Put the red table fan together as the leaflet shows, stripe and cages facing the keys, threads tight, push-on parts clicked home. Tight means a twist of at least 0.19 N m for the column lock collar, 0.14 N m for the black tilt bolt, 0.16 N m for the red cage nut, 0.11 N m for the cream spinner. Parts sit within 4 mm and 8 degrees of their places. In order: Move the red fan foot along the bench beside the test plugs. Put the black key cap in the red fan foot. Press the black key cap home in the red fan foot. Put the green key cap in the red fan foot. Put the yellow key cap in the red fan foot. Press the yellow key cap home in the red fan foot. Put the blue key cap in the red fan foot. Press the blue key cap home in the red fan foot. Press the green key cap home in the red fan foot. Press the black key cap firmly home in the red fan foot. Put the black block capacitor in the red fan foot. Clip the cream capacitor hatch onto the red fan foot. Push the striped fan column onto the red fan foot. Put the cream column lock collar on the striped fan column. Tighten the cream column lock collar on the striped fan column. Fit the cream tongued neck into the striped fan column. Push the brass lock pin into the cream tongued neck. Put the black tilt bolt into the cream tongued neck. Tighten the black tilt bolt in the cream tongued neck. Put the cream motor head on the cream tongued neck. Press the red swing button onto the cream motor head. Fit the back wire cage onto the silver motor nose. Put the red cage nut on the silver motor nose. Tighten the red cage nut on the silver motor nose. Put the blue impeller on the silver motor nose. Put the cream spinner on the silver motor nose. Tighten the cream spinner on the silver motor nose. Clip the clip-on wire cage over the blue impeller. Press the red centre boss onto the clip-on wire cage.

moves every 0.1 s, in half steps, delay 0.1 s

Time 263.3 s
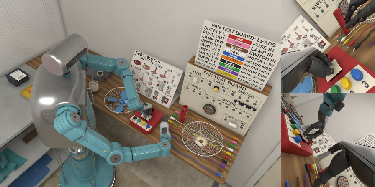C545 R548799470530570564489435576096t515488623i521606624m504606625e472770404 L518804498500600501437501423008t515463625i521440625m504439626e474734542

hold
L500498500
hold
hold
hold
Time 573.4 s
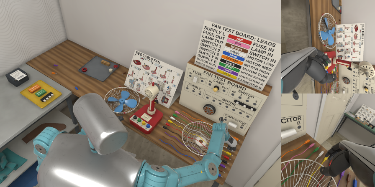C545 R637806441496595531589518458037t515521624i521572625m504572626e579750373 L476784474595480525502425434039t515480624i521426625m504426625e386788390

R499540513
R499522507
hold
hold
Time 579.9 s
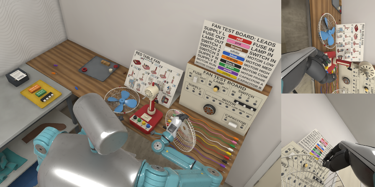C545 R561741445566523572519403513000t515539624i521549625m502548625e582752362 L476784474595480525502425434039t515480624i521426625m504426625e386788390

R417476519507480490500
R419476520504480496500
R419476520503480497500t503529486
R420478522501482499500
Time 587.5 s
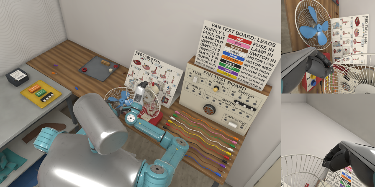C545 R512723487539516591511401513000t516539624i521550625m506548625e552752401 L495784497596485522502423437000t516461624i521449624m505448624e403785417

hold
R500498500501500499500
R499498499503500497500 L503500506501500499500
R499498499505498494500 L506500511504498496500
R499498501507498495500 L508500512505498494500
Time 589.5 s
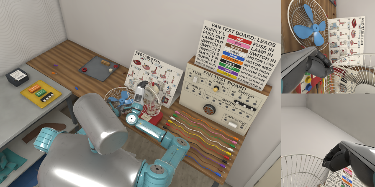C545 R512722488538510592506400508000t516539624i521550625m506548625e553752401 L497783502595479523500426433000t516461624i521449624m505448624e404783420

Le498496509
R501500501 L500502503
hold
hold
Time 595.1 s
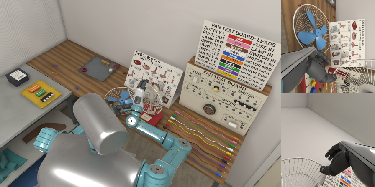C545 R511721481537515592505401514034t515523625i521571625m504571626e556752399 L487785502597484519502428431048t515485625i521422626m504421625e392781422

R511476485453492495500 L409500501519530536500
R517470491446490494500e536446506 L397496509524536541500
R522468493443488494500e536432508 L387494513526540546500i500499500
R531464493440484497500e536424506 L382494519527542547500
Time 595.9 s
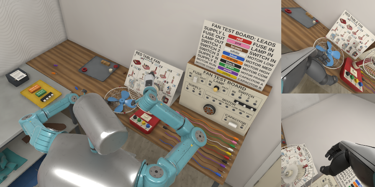C545 R522709475523577559490442581034t515523625i521571625m504571626e569725400 L441786505584546471491460409053t515487624i521419626m504419625e358749435

R528474487475486504500 L394498514537546537500
R520484494486492503500 L393502513540546534500
R510490498493496502500 L393504510540546531500
L394506509539542528500
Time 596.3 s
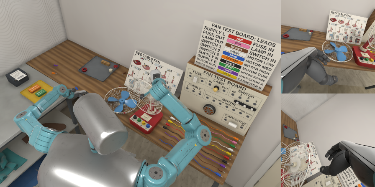C545 R526705473518585550485452587034t515523625i521571625m504571626e571720398 L417787507557574465467482408053t515487624i521419626m504419625e355743435

L397508509538536524500
L413506507530526517500
L432502506522518512500
L462502503512510505500
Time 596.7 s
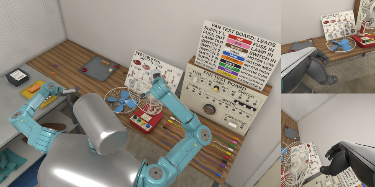C545 R526705473518585550485453587034t515523625i521571625m504571626e571720398 L398789509540588473450497414053t515487624i521419626m504419625e351741432

R501500499
hold
R500500500 L500500500
B500501500
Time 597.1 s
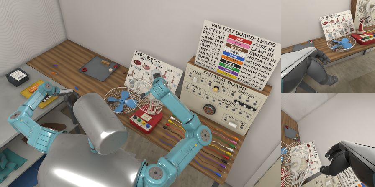C545 R527705473518585550485453587034t515523625i521571625m504571626e571720398 L396789509539588474448498414053t515487624i521419626m504419625e351741432

B502505497
B504511491
B506519484
B508528478
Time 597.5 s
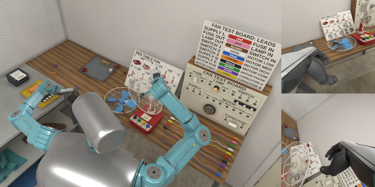C545 R526705474519585549487452587034t515523625i521571625m504571626e568720398 L396789514539588473446498416053t515487624i521419626m504419625e349741438

L499502501 B511536473
B514542468
B516547463
B518552459
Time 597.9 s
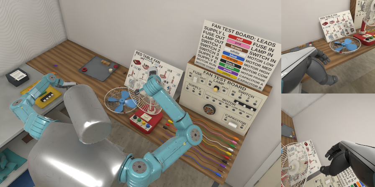C545 R523705479524585547496452588034t515523625i521571625m504571626e557720400 L398789531536588469438498422053t515487624i521419626m504419625e343741461

B519556456
B520560453
B521562451
B522564450
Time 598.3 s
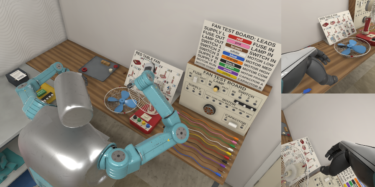C545 R519704487530585543509452588034t515523625i521571625m504571626e542720403 L403789557531588464427498431053t515487624i521419626m504419625e339741495

B523564449
B523564449
B522562451
B520560453
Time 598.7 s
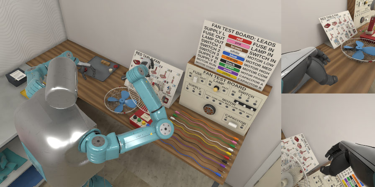C545 R517705496537585538522453585034t515523625i521571625m504571626e526720409 L413789583525588460417498444053t515487624i521419626m504419625e341741532

R501500499 B519556456
B517552459
B516547463
B514541467
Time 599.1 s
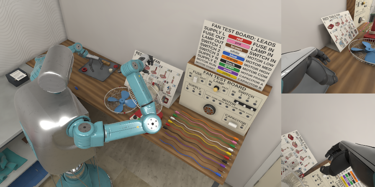C545 R516705504541585533533453582034t515523625i521571625m504571626e514720416 L425789603520588457411498455053t515487624i521419626m504419625e346741562

B511534473
B508527479
B506520485
B504512491
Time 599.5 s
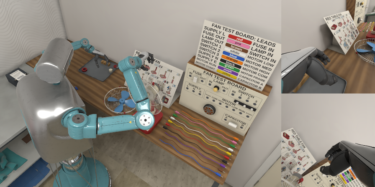C545 R516705508544585530539453579034t515523625i521571625m504571626e508720421 L432789614517588456408498461053t515487624i521419626m504419625e350741578

hold
hold
hold
hold
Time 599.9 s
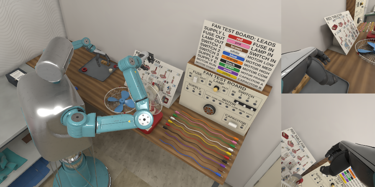C545 R516705507544585529539453579034t515523625i521571625m504571626e508720421 L433789614516588456408498462053t515487624i521419626m504419625e351741579

hold
hold
hold
L471514514506504497500
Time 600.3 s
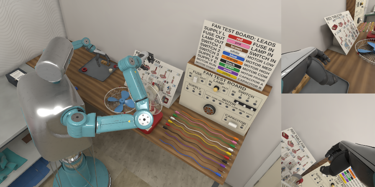C545 R516705508544585529539453579034t515523625i521571625m504571626e508720421 L433789614516588456408498462053t515487624i521419626m504419625e351741579

L438528530510508495500
L415540539517512494500
L406546544525518493500
L397542544531520499500
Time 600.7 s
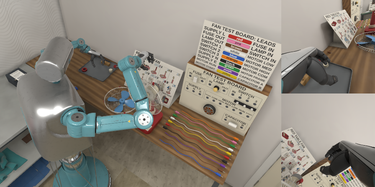C545 R516705508544585529539453579034t515523625i521571625m504571626e508720421 L416797622517592466405507470053t515487624i521419626m504419625e345741577

L394532541536520506500
L394524536540520512500
L402520530539520517500
L430520520529516516500
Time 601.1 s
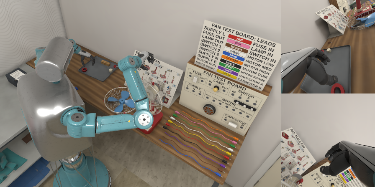C545 R516705508544585529539453579034t515523625i521571625m504571626e508720421 L393803631507599491401506487053t515487624i521419626m504419625e336737575

L461520510518510513500
L480516504509506508500
L490510502504502504500
hold
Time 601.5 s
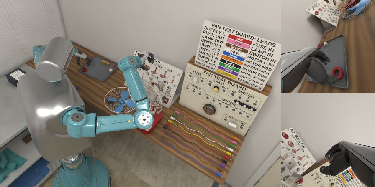C545 R516705508544585529539453579034t515523625i521571625m504571626e508720421 L387807633500600499400500492053t515487624i521419626m504419625e334735574

L500500500501500501500
L500500500
Le500492503
hold
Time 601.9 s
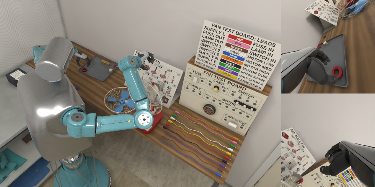C545 R516705508544585529539453579034t515523625i521571625m504571626e508720421 L387807633500600500400500492053t515487624i521419626m504419625e334734575

hold
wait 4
L500500497
hold
hold
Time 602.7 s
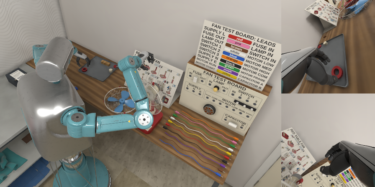C545 R516705508544585529539453579034t515523625i521571625m504571626e508720421 L387807633500600500400500492053t515487624i521419626m504419625e334734575

hold
L500524500
L500548500
L500552500
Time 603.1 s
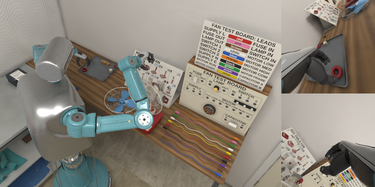C545 R516705508544585529539453579034t515523625i521571625m504571626e508720421 L387810633500600500400500492053t515487624i521419626m504419625e335738574

L500542500
L501524499
L500508500
hold
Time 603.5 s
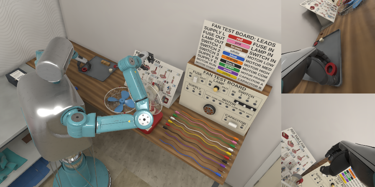C545 R516705508544585529539453579034t515523625i521571625m504571626e508720421 L387817633500600500400500492053t515487624i521419626m504419625e338743574

Lt500497500i500503500m500503500
L500500500t500494500i500505500m500505500
Lm500505500
Lt500496500i500506500m500505500
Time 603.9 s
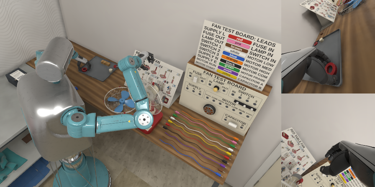C545 R516705508544585529539453579034t515523625i521571625m504571626e508720421 L387817633500600500400500492045t515483624i521423626m504423625e338743574

Lt500496500i500506500m500505500
Lt500501500i500506500m500501500
Lt499500500i500502500m500501500
Lt500494499i500503499m500502499
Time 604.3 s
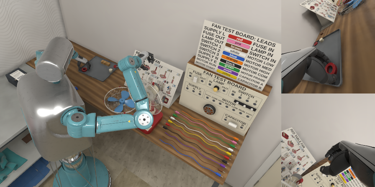C545 R516705508544585529539453579034t515523625i521571625m504571626e508720421 L387817633500600500400500492042t515484624i521427626m504426626e338743574

Lt501487498i500506498m500504499
Lt501485498i500508498m500504499
Lt501487498
Lt501489498i499507499m500505499
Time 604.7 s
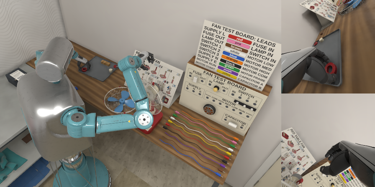C545 R516705508544585529539453579034t515523625i521571625m504571626e508720421 L387817633500600500400500492039t515481624i522428625m504426625e338743574

hold
hold
L500474500
L501448499
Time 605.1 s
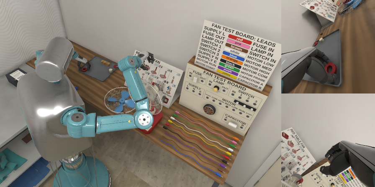C545 R516705508544585529539453579034t515523625i521571625m504571626e508720421 L387815633500600500400500492039t516481624i521428625m504427625e337741574

L508436494
L516438488
L521446486
L519458485
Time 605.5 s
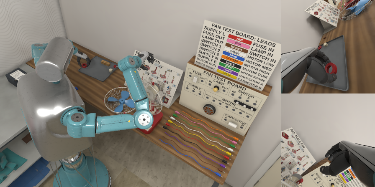C545 R516705508544585529539453579034t515523625i521571625m504571626e508720421 L390802631500600500400500492039t516481624i521428625m504427625e332729575

L514474488t500488498i500508499
L508488494
L503494500m501505499
hold
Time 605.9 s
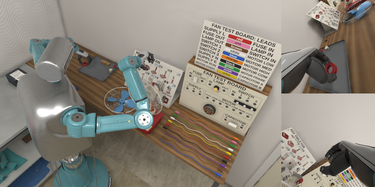C545 R516705508544585529539453579034t515523625i521571625m504571626e508720421 L392799629500600500400500492039t516481624i521428626m504427625e332724576

hold
hold
Lt500491499i499506499m500504499
B497494500
B492485501
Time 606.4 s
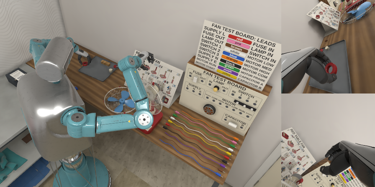C545 R516705508544585529539453579034t515523625i521571625m504571626e508720420 L392799629500600500400500492039t516482624i521428626m504427625e332724575

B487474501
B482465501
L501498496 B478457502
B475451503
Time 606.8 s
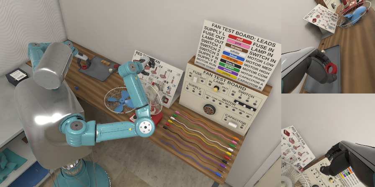C545 R518705491544585529539453579034t515523625i521571625m504571626e510720404 L393799612500600500400500492039t516482624i521428626m504427625e333724558

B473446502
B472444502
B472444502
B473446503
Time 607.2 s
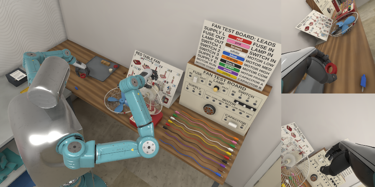C545 R521705464543585530538453579034t515523625i521571625m504571626e513720378 L395798584500600500400500491039t516482624i521428626m504427625e335724530

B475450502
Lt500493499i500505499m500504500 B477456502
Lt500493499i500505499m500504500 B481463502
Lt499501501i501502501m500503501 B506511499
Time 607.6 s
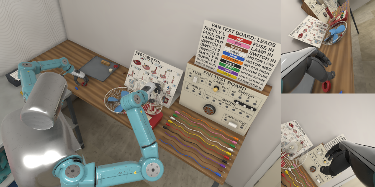C545 R523705442543585530538452579034t515523625i521571625m504571626e516720356 L396798561500600500400500490020t516470623i520436624m504432625e337724507

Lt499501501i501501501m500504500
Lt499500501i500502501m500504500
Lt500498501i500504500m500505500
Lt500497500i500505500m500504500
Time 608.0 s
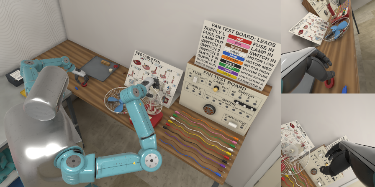C545 R522705453543585529538453580034t515523625i521571625m504571626e515720364 L396800571500600499400500491017t515470624i521439625m504437625e336724516

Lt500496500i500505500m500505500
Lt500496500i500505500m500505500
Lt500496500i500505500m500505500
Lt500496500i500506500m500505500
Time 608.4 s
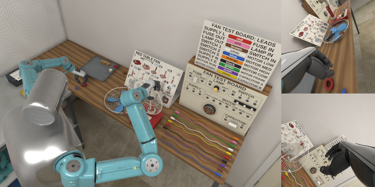C545 R522705451543585530538453580034t515523625i521571625m504571626e515720363 L396799570500600500400500491006t515466624i521445626m504443625e337724515

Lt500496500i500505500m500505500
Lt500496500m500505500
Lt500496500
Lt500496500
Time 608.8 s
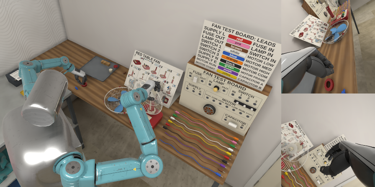C545 R522705450543585530538453579034t515523625i521571625m504571626e515720363 L396799569500600500400500491000t515461624i521449626m504449625e337724515

R500500497 Lt500498500i500501499
Lt500495498i499504498m500502499
L499504504500496500500m500501499
L499506510500486500500t500505500i500493501m500491501
